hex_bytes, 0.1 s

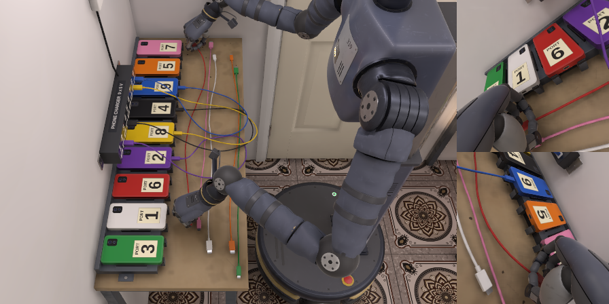R -116 1125 1262, -9 99 13, -84 0 -55, 0, tips 17 40 107, 19 53 108, 6 44 63, -10 41 56, -22 41 51. L -105 1126 572, 0 100 0, 99 0 15, 0, tips 18 -41 106, 19 -53 107, 7 -45 63, -10 -41 57, -22 -42 51. Base. Camera 1144, 0 82 58, 100 0 0

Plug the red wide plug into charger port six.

7FD8007FC800800800FFF8008008008008008008008117F78008008007FC80C7FF800800800800800800FFF800800800800800800800800800800800800800800800800800800
